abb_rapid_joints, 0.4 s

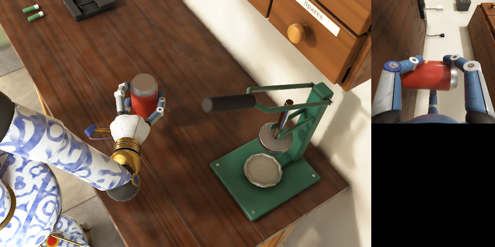R joints 6 24 16 126 83 82 -118, 374 297 124, -18 98 -7, 48 15 86, 69, tips 0 -32 147, 28 16 147, -55 31 149. Torso joints 444. Camera 607 -350 1003, -9 56 -82, 98 22 5
MoveAbsJ [5.9,23.8,16.0,125.8,83.0,82.0,-118.3], vmax, fine, tool0;
g_MoveTo 68.7;
Set_thumb [0.0,-31.9,147.2];
Set_index [28.0,15.5,146.9];
Set_middle [-54.7,31.5,148.7];
Set_torso [444.4];

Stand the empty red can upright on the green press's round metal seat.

MoveAbsJ [10.2,24.1,12.6,125.3,92.3,77.9,-119.2], vmax, fine, tool0;
g_MoveTo 66.4;
Set_thumb [0.0,-31.0,147.1];
Set_index [27.7,15.9,146.9];
Set_middle [-53.0,30.2,148.9];
